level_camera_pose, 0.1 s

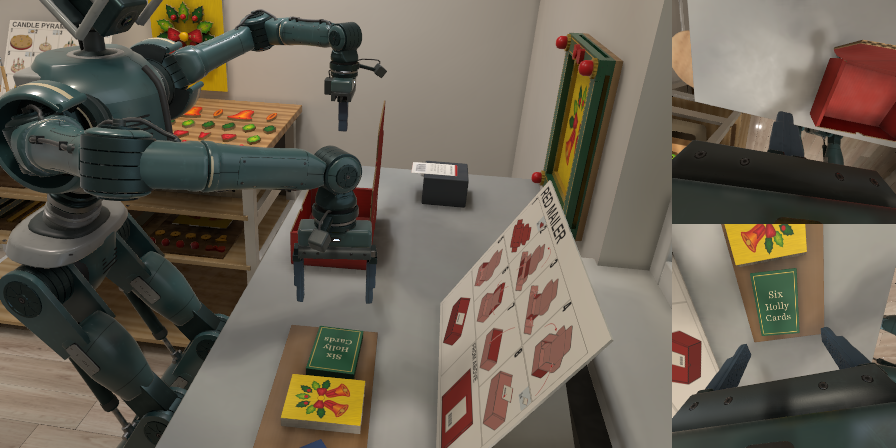R 7 529 797, 1 100 -5, -100 1 4, 99. L 25 436 1388, 0 100 -1, -13 -1 -99, 0. Base. Camera 1408, 1 45 89, 100 -2 0
R502632449501600495400501504099 L506609597500600499487499401000 B500500500

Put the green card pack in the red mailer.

R503638440501600498401501516099
